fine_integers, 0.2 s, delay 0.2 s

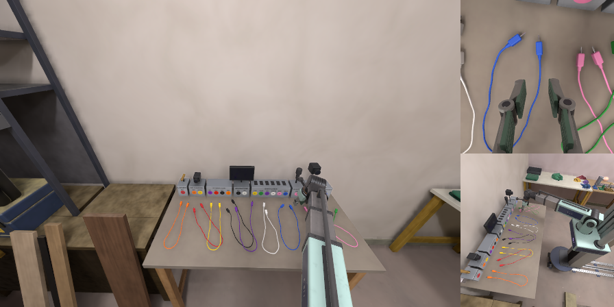R 727 -223 956, 32 6 -95, 17 -99 0, 30. Base. Camera 47 172 1691, 86 2 -51, 2 -100 0
72707,-22251,95647,-30600,-2580,-5052,3032,0,0,0

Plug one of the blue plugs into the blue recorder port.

72581,-22251,95747,-30596,-2580,-5090,3032,873,0,0
